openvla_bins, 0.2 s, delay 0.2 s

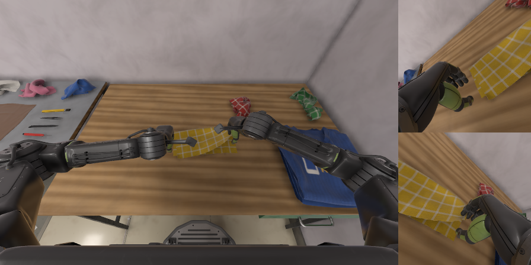R 139 18 641, 0 60 80, -7 -79 60, 32, tips 15 23 124, 21 71 125, 4 71 125, -12 71 122, -28 73 109. L -116 49 618, -2 54 84, 7 84 -54, 32, tips 15 -23 124, 21 -71 125, 4 -70 125, -13 -71 121, -27 -72 109. Base. Head 0 52. Camera 1384, 0 -61 -79

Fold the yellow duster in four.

124 134 131 128 128 128 85 128 128 128 128 127 128 128 128 128 128 128 128 128 128 128 128 128 128 128 128 128 86 128 128 128 128 128 128 128 128 128 128 128 128 128 128 128 128 128 128 128 128
